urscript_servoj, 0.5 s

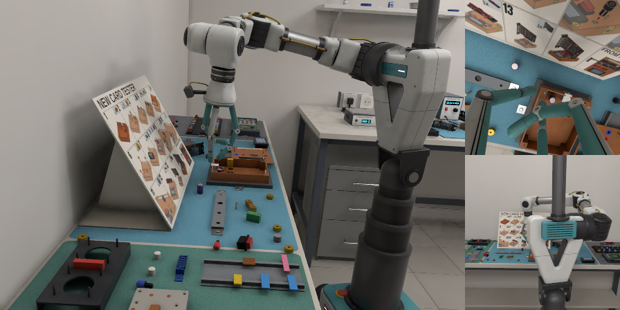R joints 108 17 -102 80 -82 88 -7, 580 8 82, 6 -10 -99, -38 -92 7, 38, tips 0 -18 200, -36 -21 140, -15 8 200. Torso joints 290. Base. Camera 739 961 398, -21 -93 -31, -98 20 6
servoj([1.8851, 0.2999, -1.7818, 1.3908, -1.4341, 1.5297, -0.1238])
rq_move(199)
set_thumb([0.000, -0.018, 0.200])
set_index([-0.036, -0.021, 0.140])
set_middle([-0.015, 0.008, 0.200])
set_torso([0.290])
set_base([0.000, 0.000, 0.0000])

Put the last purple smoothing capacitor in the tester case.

servoj([1.8669, 0.1003, -1.8313, 1.0387, -1.3057, 1.5917, 0.7225])
rq_move(200)
set_thumb([0.000, -0.019, 0.200])
